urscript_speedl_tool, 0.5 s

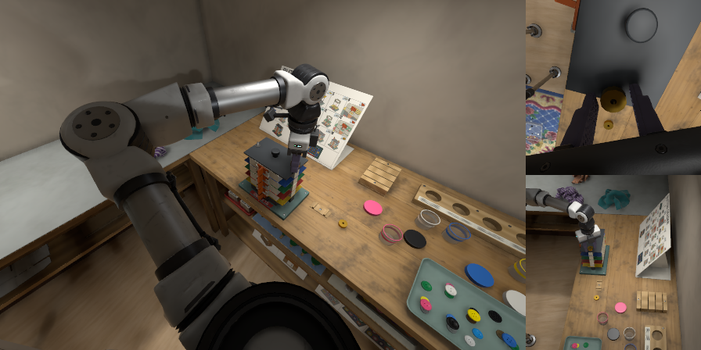R 93 402 421, 0 100 0, 22 0 98, 37. Base. Head 10 47. Camera 594, 0 73 68, 100 0 0

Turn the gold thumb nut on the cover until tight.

speedl(in_tool([0.000, 0.000, 0.001, 0.00, 0.00, -0.01]), a=5)
rq_move(216)
set_base([0.000, 0.000, 0.000])
set_head([0.00, 0.00])
